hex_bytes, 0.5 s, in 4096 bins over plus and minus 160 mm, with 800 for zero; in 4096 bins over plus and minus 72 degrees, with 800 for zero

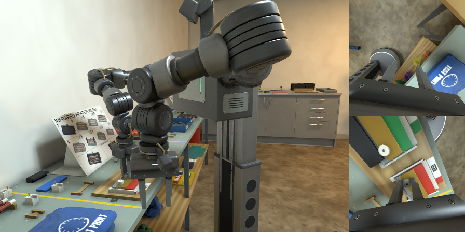R -201 404 918, 0 100 0, 85 0 -52, 22. L -52 316 545, 0 100 0, -99 0 -12, 48. Base. Camera 461, 0 18 98, 100 2 0

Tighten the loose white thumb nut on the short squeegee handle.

7FA801809803804346BCE8008008008008008008F6800800800
